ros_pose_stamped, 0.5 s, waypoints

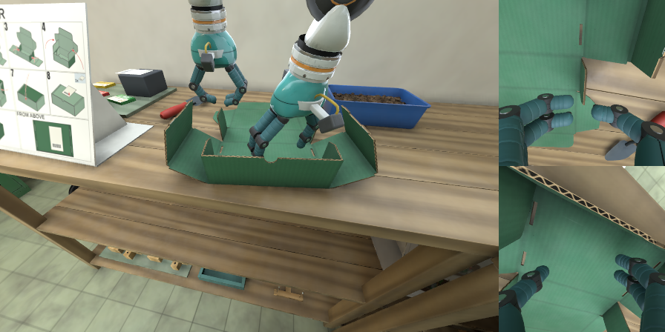R 483 -37 44, 19 13 -97, -49 87 1, 88, tips 0 -53 146, 12 52 147, -12 52 147. L 610 106 84, 17 1 -99, -1 100 0, 20, tips 0 20 129, 12 -17 130, -12 -17 130. Base. Head 4 40. Camera 193 6 240, 76 5 -65, 7 -100 0
right_pose: {position: {x: 0.4826, y: -0.0374, z: 0.0441}, orientation: {x: -0.253, y: 0.960, z: 0.036, w: 0.110}}
right_gripper: {position: 0.0878}
right_thumb: {thumb_x: 0.0000, thumb_y: -0.0530, thumb_z: 0.1457}
right_index: {index_x: 0.0115, index_y: 0.0521, index_z: 0.1468}
right_middle: {middle_x: -0.0115, middle_y: 0.0516, middle_z: 0.1466}
left_pose: {position: {x: 0.6103, y: 0.1059, z: 0.0836}, orientation: {x: -0.007, y: 0.996, z: 0.003, w: 0.085}}
left_gripper: {position: 0.0201}
left_thumb: {thumb_x: 0.0000, thumb_y: 0.0197, thumb_z: 0.1286}
left_index: {index_x: 0.0115, index_y: -0.0174, index_z: 0.1295}
left_middle: {middle_x: -0.0115, middle_y: -0.0175, middle_z: 0.1297}
base: {forward: 0.0000, left: 0.0000, turn_left: 0.000}
head: {pan: 0.072, tilt: 0.705}

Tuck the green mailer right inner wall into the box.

right_pose: {position: {x: 0.4821, y: -0.0375, z: 0.0421}, orientation: {x: -0.252, y: 0.961, z: 0.037, w: 0.111}}
right_gripper: {position: 0.0880}
right_thumb: {thumb_x: 0.0000, thumb_y: -0.0545, thumb_z: 0.1459}
right_index: {index_x: 0.0115, index_y: 0.0511, index_z: 0.1467}
right_middle: {middle_x: -0.0115, middle_y: 0.0513, middle_z: 0.1466}
left_pose: {position: {x: 0.6099, y: 0.1060, z: 0.0826}, orientation: {x: -0.007, y: 0.996, z: 0.002, w: 0.084}}
left_gripper: {position: 0.0216}
left_thumb: {thumb_x: 0.0000, thumb_y: 0.0198, thumb_z: 0.1293}
left_index: {index_x: 0.0115, index_y: -0.0189, index_z: 0.1303}
left_middle: {middle_x: -0.0115, middle_y: -0.0187, middle_z: 0.1307}
base: {forward: 0.0004, left: -0.0002, turn_left: -0.001}
head: {pan: 0.071, tilt: 0.703}
